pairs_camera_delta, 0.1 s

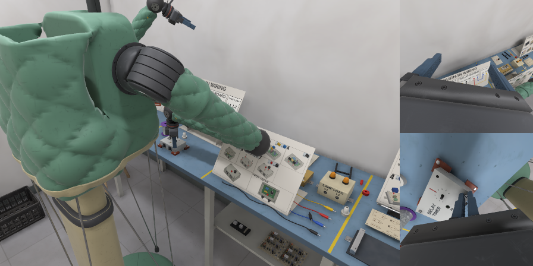R -142 68 1490, 2 87 50, 12 49 -86, 8. L -50 -586 1423, 83 31 46, 23 55 -80, 110. Base. Camera 840, -1 -87 -49

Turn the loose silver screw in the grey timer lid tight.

R: position x=-1 y=+2 z=-1 rotation rx=-0.4 ry=-4.4 rz=-2.0 grip=+15 | L: position x=+0 y=+0 z=-1 rotation rx=+0.1 ry=+0.0 rz=+0.0 | base forward=+0 left=+0 turn_left=+0.0
